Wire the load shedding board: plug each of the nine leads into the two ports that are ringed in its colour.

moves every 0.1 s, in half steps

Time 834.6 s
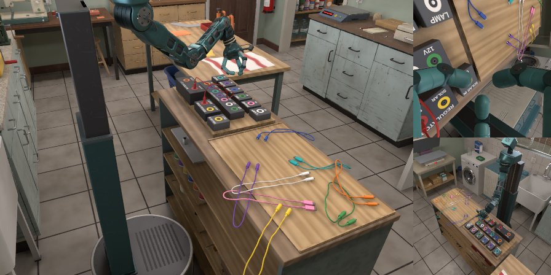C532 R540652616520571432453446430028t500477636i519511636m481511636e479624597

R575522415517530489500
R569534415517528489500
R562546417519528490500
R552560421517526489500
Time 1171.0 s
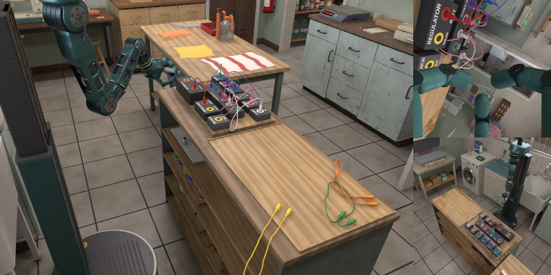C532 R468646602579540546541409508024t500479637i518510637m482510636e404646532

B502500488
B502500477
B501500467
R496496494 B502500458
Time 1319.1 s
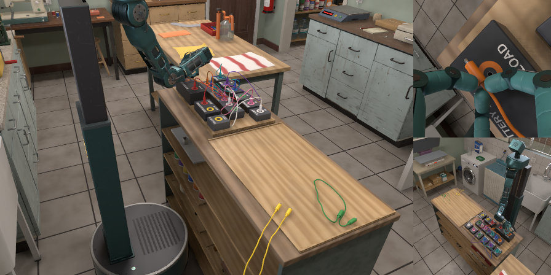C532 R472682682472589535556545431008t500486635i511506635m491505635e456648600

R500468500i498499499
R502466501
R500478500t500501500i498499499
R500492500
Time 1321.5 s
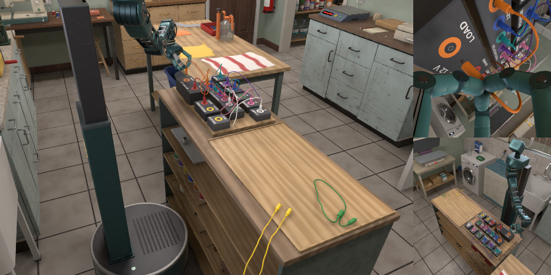C532 R474670683561566456555425464001t500494633i509505637m492505637e439624637

Rm518489484
Rt500508494
hold
hold
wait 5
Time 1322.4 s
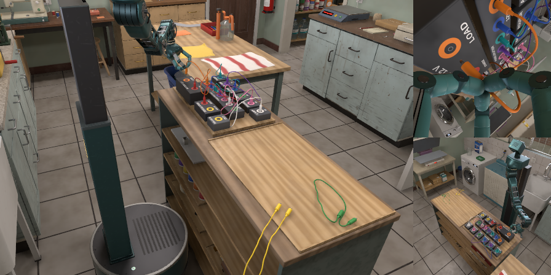C532 R474670683561566456556425465001t500494633i509505637m492505637e439625637

hold
hold
R494520509494492498500
R492538514491486496500
R495530507494490498500
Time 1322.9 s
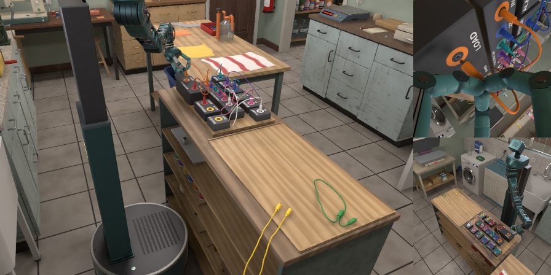C532 R473675685565563457556422471001t500494633i509505637m492505637e438622639

R501514496498496499500
R506508490
R507508488
R505508487
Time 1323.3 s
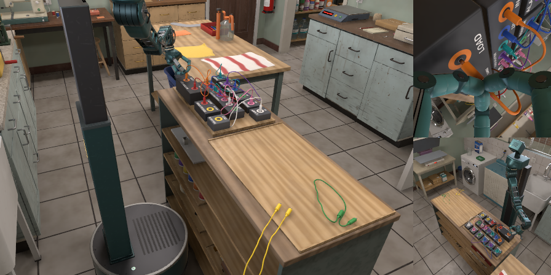C532 R474677683565563457556422472001t500494633i509505637m492505637e438624637

R504506491
R501508496
R500510500
R499514502t500507496i484491486m517490486
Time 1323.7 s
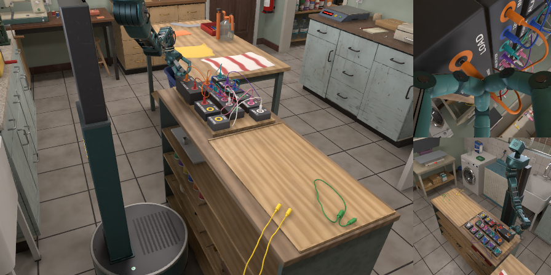C532 R474678682565563458556422472000t500494633i509505637m492505637e438625636

R497520501t500508495i482490484m519489484
R497526501
R500528500
R501524498
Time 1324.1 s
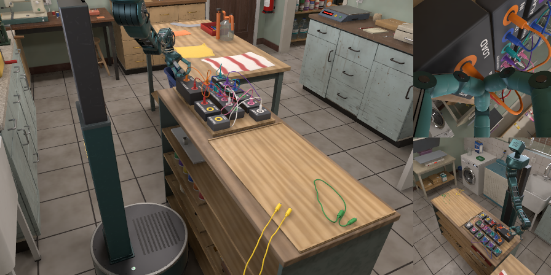C532 R474680683566563458556422471001t500495633i509505637m492505637e438624637

hold
hold
hold
R504510495
R504500495
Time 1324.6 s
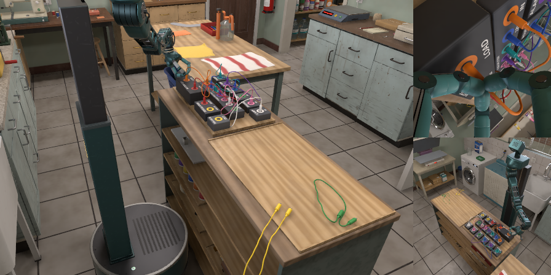C532 R473680683566563458556422471001t500495633i509505637m492505637e438624637

R504500495m519489483
hold
R502500494
hold
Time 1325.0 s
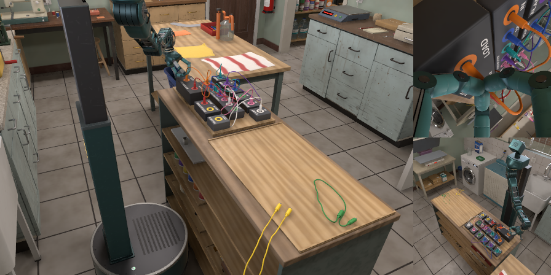C532 R474680683565563458556422472000t500494633i509505637m492505638e438625637

Rt500508494
Rm519489483
R501500498t500503497i488493489m513493488
R501498498t500493501i499500495m501500495
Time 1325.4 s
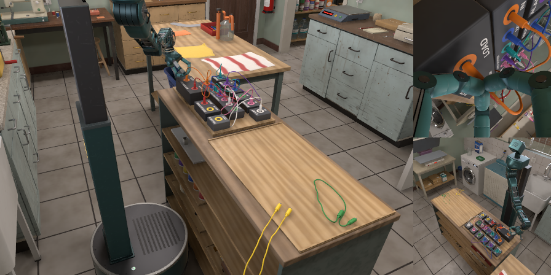C532 R474680683565563458556422472000t500494633i509505637m492505638e438625637

Rt500486504i508504499m492505499
R503494499t500486504i509505500m490506500
R500492500t500488504i510506501m490506501
R500492500i505503501m495503501
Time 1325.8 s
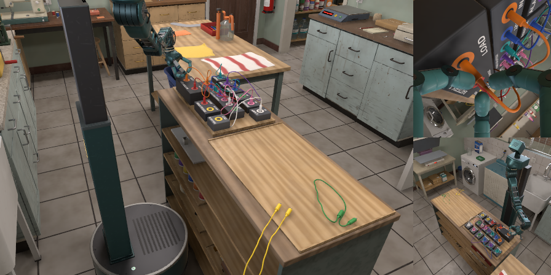C532 R474679682565563457556422472022t500480637i517510636m484509636e438625637

R497488501t500499500i501501500
R495482502
R489470506m501500500
R485456511
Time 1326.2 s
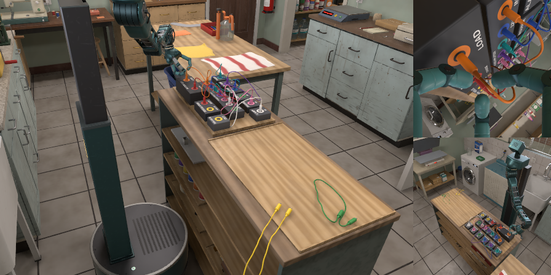C532 R473675683565563457556422472025t500479637i518510636m482510637e438625637

R479442515
R474436516
R483460511
R494486504
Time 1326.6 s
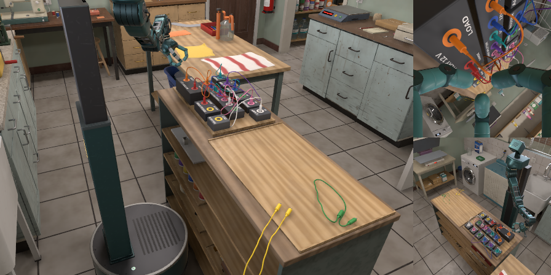C532 R468663686565563458556422472024t500479637i518510636m482510636e436621640

hold
hold
hold
hold
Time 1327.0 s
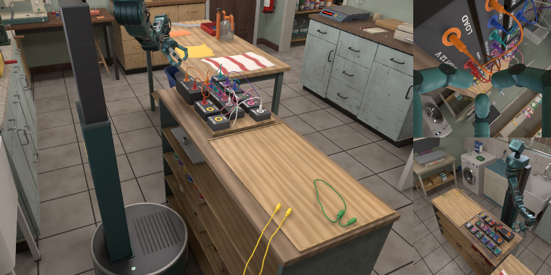C532 R468663686565563457556422472024t500479637i518510636m482510636e436621640

R500490500502506494500t500498500i502501500m498501500
R500478500504512489500
R499470502505516481500
R499466502507518477500
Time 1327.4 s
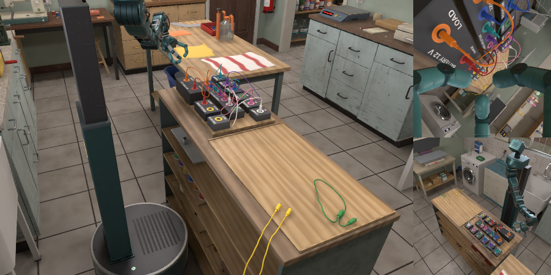C532 R468658686567557453545418464028t500478637i519511636m481511637e434619641

R497464501508520475500
R500462500509522476500
R500462500511522477500
R500466500511520478500
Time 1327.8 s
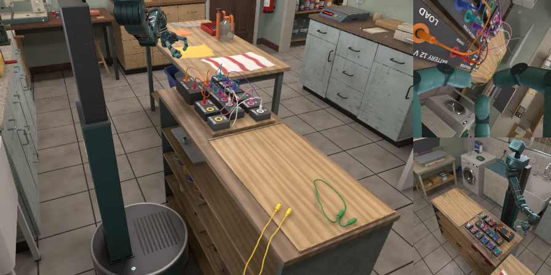C532 R468650686568549446523415452028t500477637i520511636m481511637e432616643

R500472500509516482500
R500478500508512486500
R500488500
R500496500
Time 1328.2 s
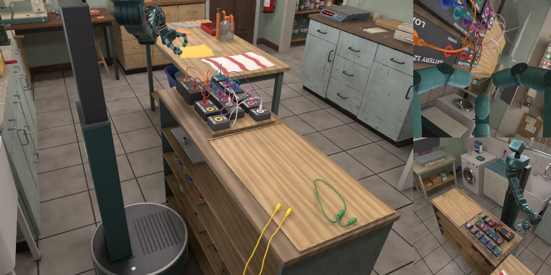C532 R468646686568546443513416448028t500477637i520511636m481511637e431614645

hold
hold
B497500500
B487500500
B473500500
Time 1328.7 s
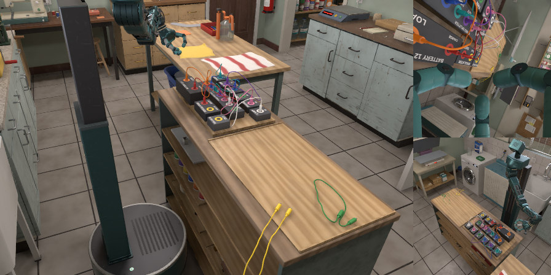C532 R466646685568546443513416448028t500477637i520511636m481511637e429614644

R493496497501500498500 B460500500
B450500501
B443500501
B440500501
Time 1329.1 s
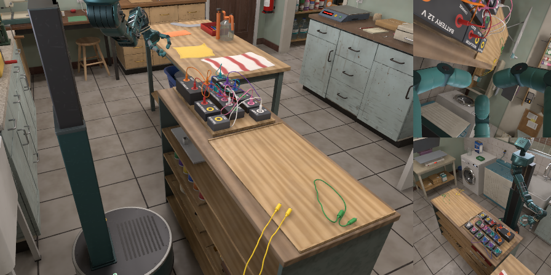C532 R444645676569545443512416447028t500477637i520511636m481511637e410614635

B440500500
B444500500
B452500500
B463500500
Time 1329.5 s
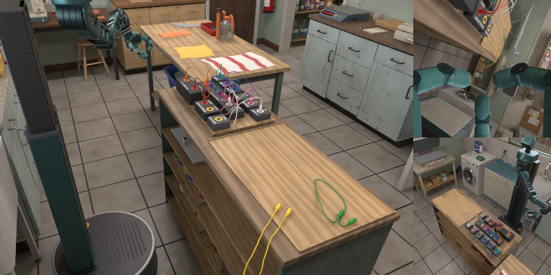C532 R422645666569545443512416447028t500477637i520511636m481511637e387614626

B476500500
B489500500
B499500496
B502500488
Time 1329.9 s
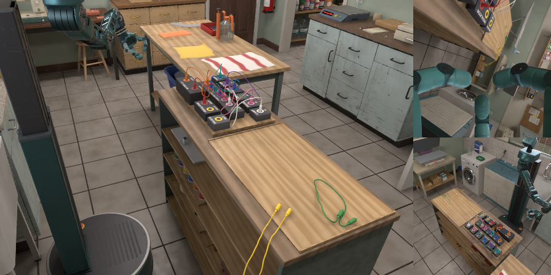C532 R420645664568545443512416447028t500477637i520511636m481511637e381614623

B502500479
B501500470
R496498494 B501500463
R499498496 B502500455
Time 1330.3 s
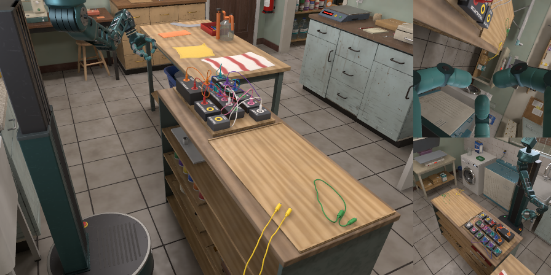C532 R432646658562545436507416446028t500477637i520511636m481511637e389614621

B503500448
B503500442
B503500436
R500500498 B503500431
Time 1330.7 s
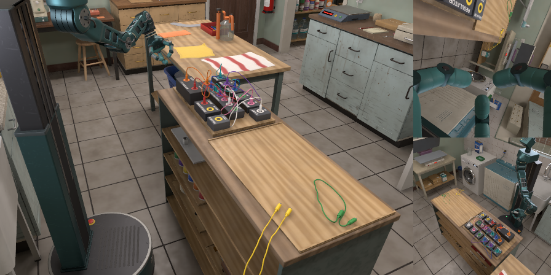C532 R454646644550545426497416446028t500477637i520511636m481511637e404615616

B504500427
B504500424
R502500498500502500500 B504500420
B504500418
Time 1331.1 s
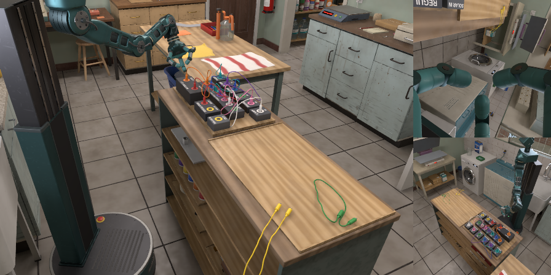C532 R477646620530545416484416449028t500477637i520511636m481511637e422614605

B504500418
B504500418
B504500419
B504500421
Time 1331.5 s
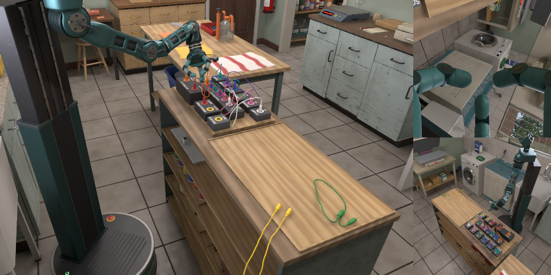C532 R495646590508545411472416454028t500477637i520511636m481511637e437614589

B504500424
B504500429
B503500432
R498500501 B503500438
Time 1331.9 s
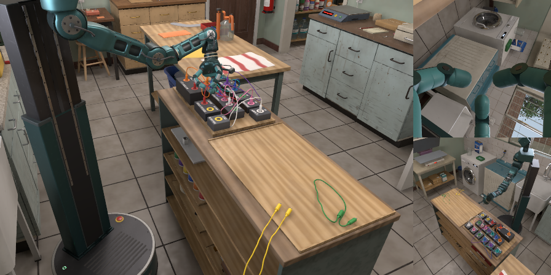C532 R504646561489545412463416461028t500477637i520511636m481511637e448614572

B503500444
B503500451
B502500458
R500500503500498500500 B502500467
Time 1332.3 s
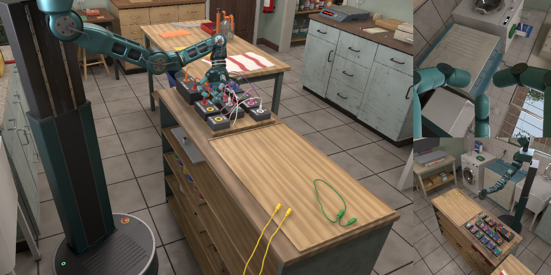C532 R506646541477546414457416467028t500477637i520511636m481511637e452614559

B501500475
B501500483
R500498503 B501500491
B504500498
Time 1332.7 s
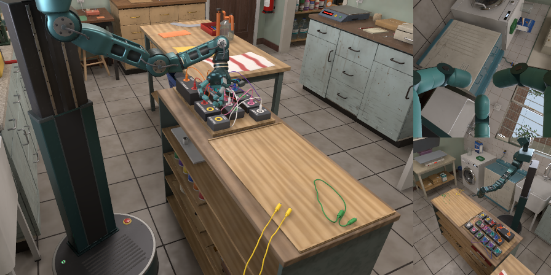C532 R507646535474545415456416469028t500477637i520511636m481511637e454614554

B511500501
B522500501
B533500499
B543500498
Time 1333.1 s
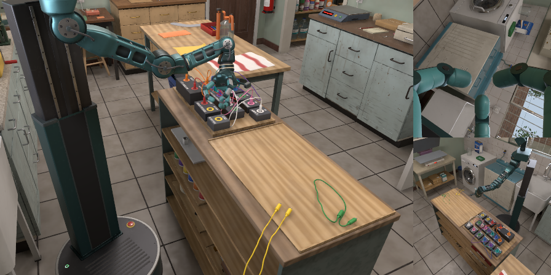C532 R514645529474545415456416469028t500477637i520511636m481511637e460614548

B551500498
B558500499
B562500499
B565500500
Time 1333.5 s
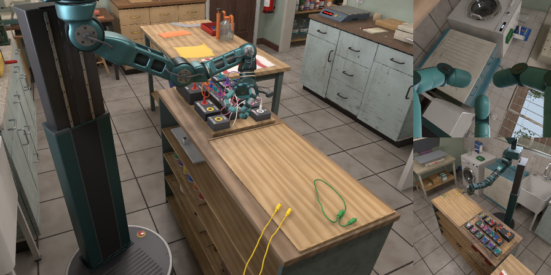C532 R533646510474545415456416468028t500477637i520511636m481511637e478614531

B566500500
B564500500
B560500500
B556500500
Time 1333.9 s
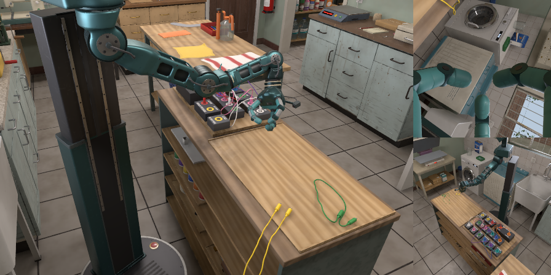C532 R552646493474546415456416468028t500477637i520511636m481511637e498614512

B549500500
B539500500
B530500500
B519500500
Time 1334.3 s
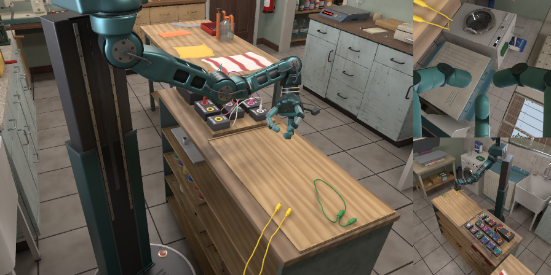C532 R566646479474546415456416468028t500477637i520511636m481511637e512614499

B508500500
B501500504
B500500512
B502500522
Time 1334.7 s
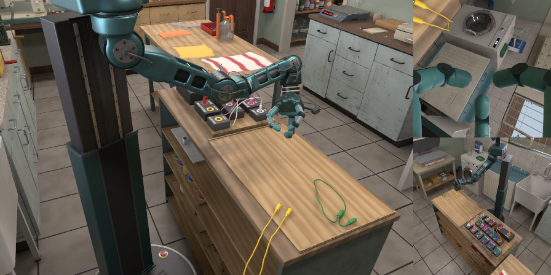C532 R566645482475545414457416468028t500477637i520511636m481511637e513614499

B504500530
R504502499 B505500537
R503502500 B505500544
B506500552
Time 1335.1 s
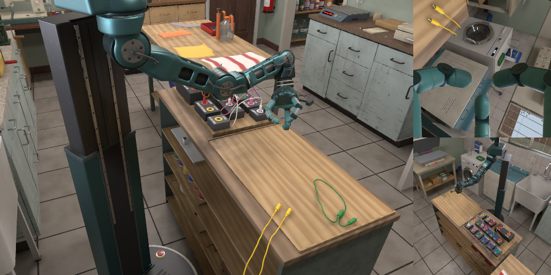C532 R567646496486546412461416463028t500477637i520511636m481511637e512614506

B507500559
B508500564
R500500500 B508500568
B508500573
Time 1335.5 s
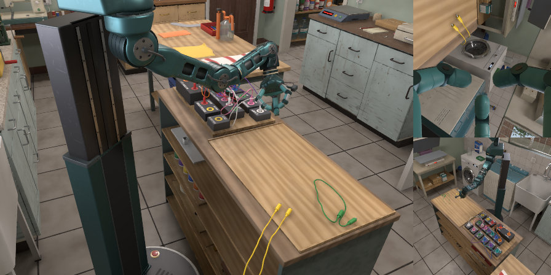C532 R564646522504545411469416456028t500477637i520511636m481511637e509614520

B509500577
R498500501 B509500580
B510500581
B510500583
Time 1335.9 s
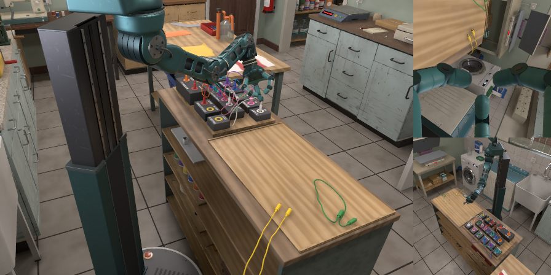C532 R554646551525545414481416450028t500477637i520511636m481511637e501614535

R500500500 B510500582
B509501582
B509501580
B509501577
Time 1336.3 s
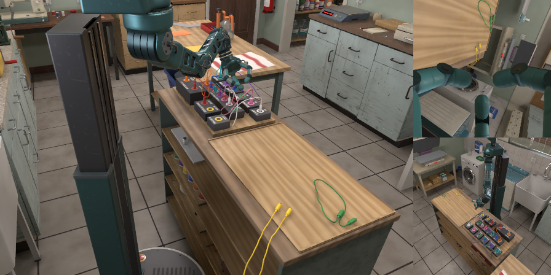C532 R537646576545545423494416447028t500477637i520511636m481511637e489614548

B509500573
B508500568
B507500564
B507500558
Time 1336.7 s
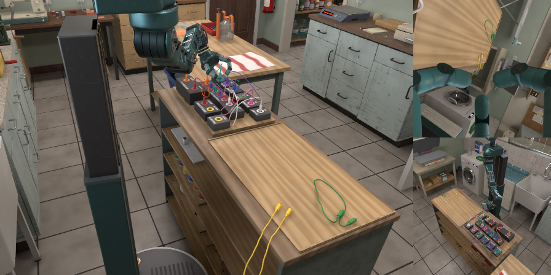C532 R519646594560545434505416446028t500477637i520511636m481511637e477614557

B506500550
B505500543
R502500499 B504500535
B504500527
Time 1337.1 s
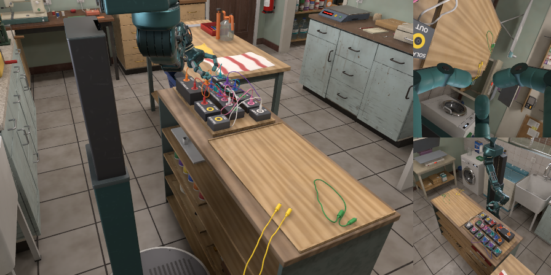C532 R506646603568545442511416447028t500477637i520511636m481511637e468614562

B503500518
B501500510
R503500499
hold
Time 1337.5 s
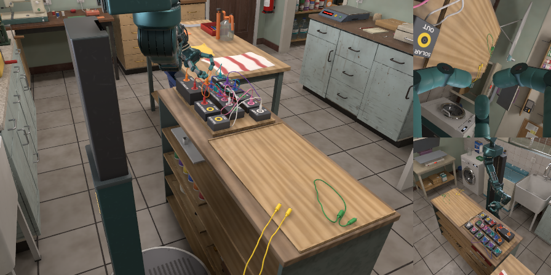C532 R503646605569545444513416448028t500477637i520511636m481511637e466614562

hold
hold
hold
R509480495503512488500
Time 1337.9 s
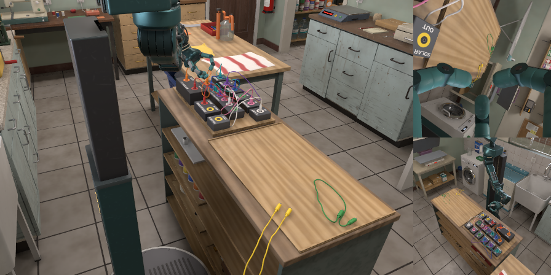C532 R504645604569545443511416447029t500477637i520511636m481511637e466614562

R521464485508524475500
R547478463506534470500
R575502442499540471500
R590518431493542480500
